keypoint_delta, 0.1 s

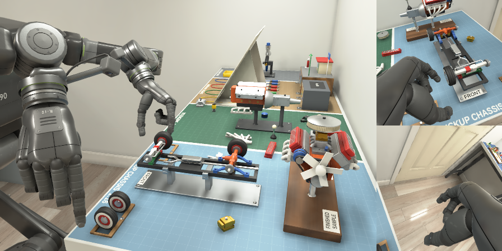R -171 269 386, 0 100 0, 37 0 -93, 45, tips 14 8 127, 21 90 128, 5 46 102, -10 40 66, -22 40 59. L -89 312 726, -14 88 -46, -96 0 29, 34, tips 15 -13 124, 15 -81 126, 6 -44 74, -10 -40 66, -22 -39 60. Base. Camera 1181, -1 38 93, 100 2 0

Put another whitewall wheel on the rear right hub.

R500500500490500524510500476t500480496i495516496m501497476r500500500l500500500 L500500500i500500500m500501499r500499500l500500499 B500500500
